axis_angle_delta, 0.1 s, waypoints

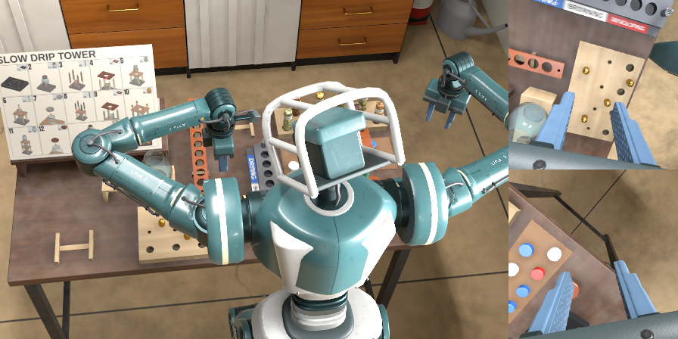R 438 -418 220, -1 0 -100, -58 -81 0, 44. L 328 188 270, 0 -1 -100, -100 -4 0, 40. Base. Camera -739 278 1708, 58 -9 -81, -12 -99 3

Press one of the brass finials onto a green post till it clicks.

right position: -0.1 0.0 0.0; rotation: -0.60 -0.05 0.80 0.3
left position: -0.9 6.7 -7.6; rotation: 0.12 -0.01 -0.99 2.0
base: 0.0 0.0 0.0
